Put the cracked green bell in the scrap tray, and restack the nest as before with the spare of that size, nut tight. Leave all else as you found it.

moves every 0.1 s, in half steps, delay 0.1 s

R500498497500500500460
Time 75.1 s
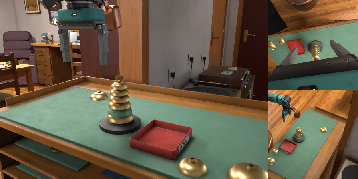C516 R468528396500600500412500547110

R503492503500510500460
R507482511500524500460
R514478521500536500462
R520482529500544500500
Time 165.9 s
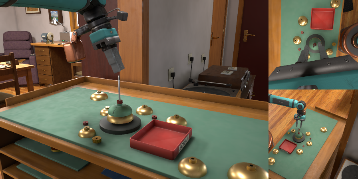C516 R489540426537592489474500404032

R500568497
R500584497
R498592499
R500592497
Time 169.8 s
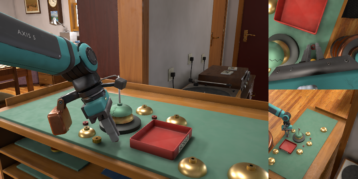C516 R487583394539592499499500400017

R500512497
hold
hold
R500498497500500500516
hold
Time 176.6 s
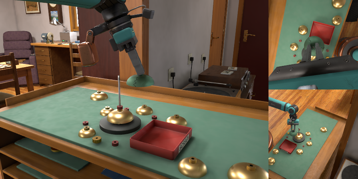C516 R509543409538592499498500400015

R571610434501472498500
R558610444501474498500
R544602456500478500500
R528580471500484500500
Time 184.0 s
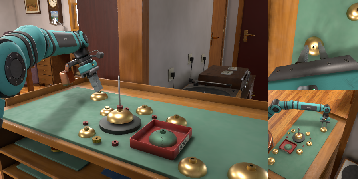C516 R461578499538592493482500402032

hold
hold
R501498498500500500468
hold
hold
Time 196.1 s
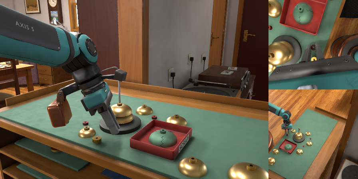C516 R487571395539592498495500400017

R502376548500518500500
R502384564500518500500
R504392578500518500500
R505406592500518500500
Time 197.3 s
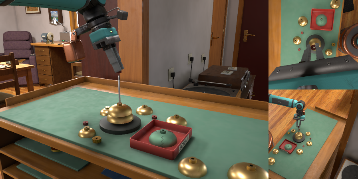C516 R489539425538592490474500403017

hold
hold
hold
R498518499
R498538499
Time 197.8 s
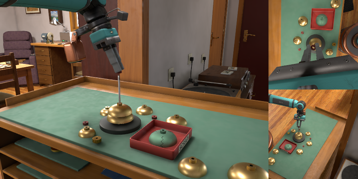C516 R489540426537592490474500404017

R498558499
R500568497
R501572498
R500576497
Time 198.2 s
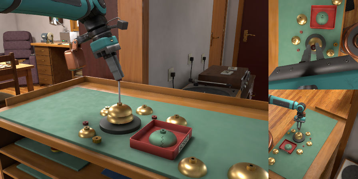C516 R489549426538592489474500404017

R500574497
R498572499
R498560499
R498544499
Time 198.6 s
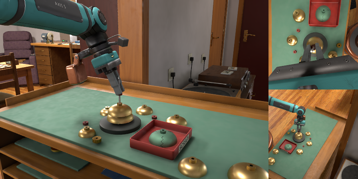C516 R489561426538592489474500404017

R500526497
hold
hold
hold
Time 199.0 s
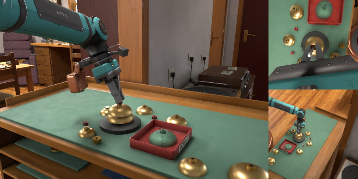C516 R489565426538592490474500404017

R500498497
hold
hold
hold
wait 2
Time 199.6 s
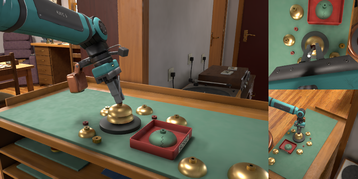C516 R489565426538592490474500404017

hold
hold
R500496497500500500516
hold
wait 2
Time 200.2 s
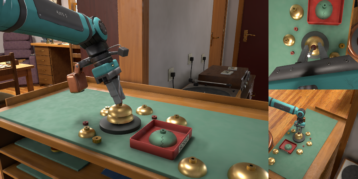C516 R489565426538592490474500404033

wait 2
R500478500
R500454500
R501420498
R501396498
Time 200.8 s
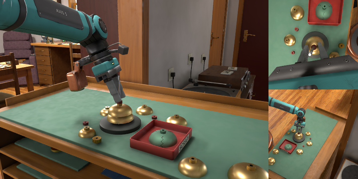C516 R489561426537592489474500404033

R500386497
R504392498
R523416498502506504500
R548446498504512508500
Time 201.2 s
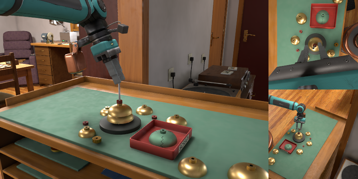C516 R489544426537592490474500404033

R581482499504520514500
R607512499506526518500
R622538502508532522500
R627554500511536524500
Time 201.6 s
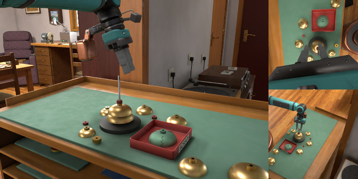C516 R501542426529595489463500407033

R624566500514536524500
R618574501514538524500
R611586503515536523500
R603594504516536521500
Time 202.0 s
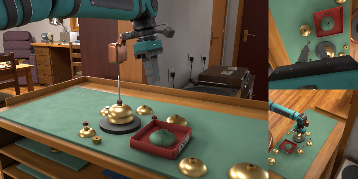C516 R519551426515598491448500415033

R583596503516532518500
R561590501514526514500
R536572501510518510500
R518550500508512506500
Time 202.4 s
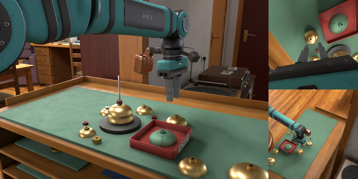C516 R534568427502600498432500427033

R507530501
R500514500502504501500
hold
hold
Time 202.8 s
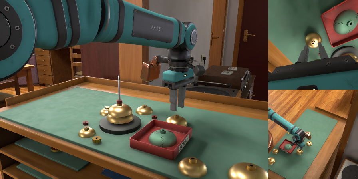C516 R536573427500600500429500429033

R498498499
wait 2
R498512499
R498526499
R497536497
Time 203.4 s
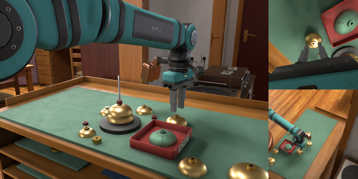C516 R536574427500600500429500430033

R497536497
R497524500
hold
R498504499
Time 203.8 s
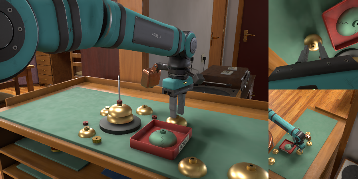C516 R535580427500600500429500430033

hold
hold
hold
R498496499500500500467
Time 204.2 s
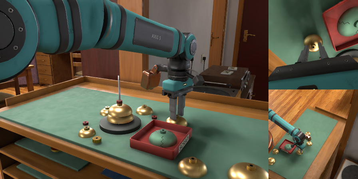C516 R536580427500600500429500430033

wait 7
R497496500
hold
hold
R497488500
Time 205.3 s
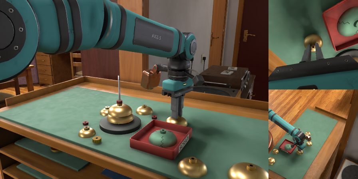C516 R535580427500600500429500430015

R496472499
R491442498501494498500
R481412498501486498500
R467390496500480500500
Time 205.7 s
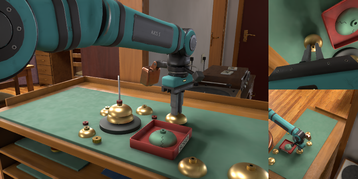C516 R535573427500600500431500428015

R451380497500476500500
R436380497500472500500
R423384497500470500500
R411390495500470500500
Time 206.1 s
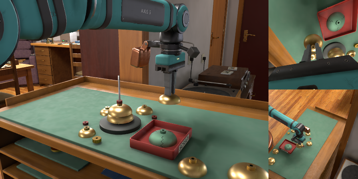C516 R526555427500600500442500419015

R403398496500470500500
R396406495500470500500
R389412495500470500500
R383422495499470502500
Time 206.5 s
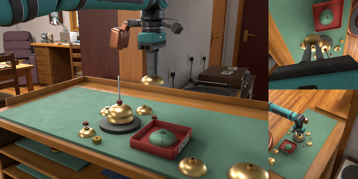C516 R510540427501600500456500410015

R381434494499472502500
R389458495499476502500
R404482494502480501500
R431502496502486501500
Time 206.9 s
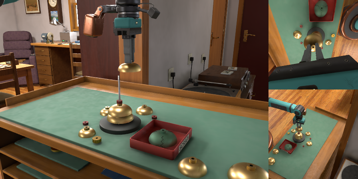C516 R493532426500600500469500405015

R461514497502490501500
R481512498
R494508498
hold
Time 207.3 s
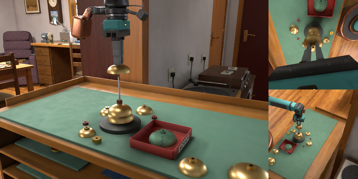C516 R488535426500600500473500404015

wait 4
R500498497
hold
hold
R500518497
R500540497
